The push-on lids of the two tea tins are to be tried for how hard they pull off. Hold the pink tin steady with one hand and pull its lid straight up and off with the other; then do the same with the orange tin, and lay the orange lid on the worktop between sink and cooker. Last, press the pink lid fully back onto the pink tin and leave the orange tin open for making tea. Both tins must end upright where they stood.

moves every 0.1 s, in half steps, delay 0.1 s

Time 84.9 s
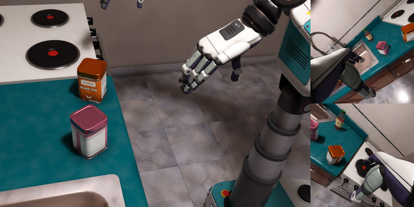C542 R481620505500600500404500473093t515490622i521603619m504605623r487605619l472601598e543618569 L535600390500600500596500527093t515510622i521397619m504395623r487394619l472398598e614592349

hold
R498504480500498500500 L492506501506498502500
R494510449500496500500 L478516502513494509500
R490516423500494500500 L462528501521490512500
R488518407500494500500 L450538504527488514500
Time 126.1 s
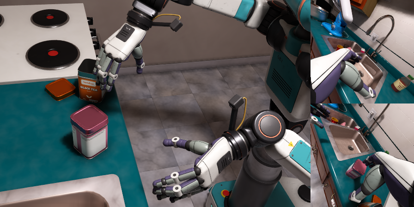C542 R489630423500600500433500426093t515490622i521603619m504605623r488605619l471602598e528607517 L515633359408534519520500598093t515510622i521396619m504395623r487394620l472399599e633647345

L500500502
hold
hold
hold
hold
hold
hold
L502498500
R498500502 L498500502
L498498502
hold
hold
hold
hold
hold
hold
hold
hold
hold
hold
hold
R504498500
hold
hold
hold
hold
hold
R500498498
hold
L500500502
hold
hold
hold
hold
hold
L502498500
hold
L500498500
L498500502
hold
hold
L500498500
hold
hold
L504500498
hold
L502498500
hold
hold
hold
hold
hold
hold
R500500498
hold
L502498500
hold
hold
hold
L500500502
hold
hold
hold
hold
hold
R502498500
hold
R498500500 L500498500
R498500502 L498498502
hold
L500500502
hold
hold
hold
hold
hold
hold
hold
hold
hold
hold
R500500500
R500500498
R502498498
hold
hold
hold
hold
L500498502
hold
hold
hold
hold
hold
hold
hold
L500500500
L498500502
hold
hold
hold
hold
hold
hold
hold
hold
hold
hold
hold
L504498500
hold
L502500498
hold
L502498500
hold
hold
hold
L500498502
hold
hold
hold
hold
hold
hold
hold
L498500502
done
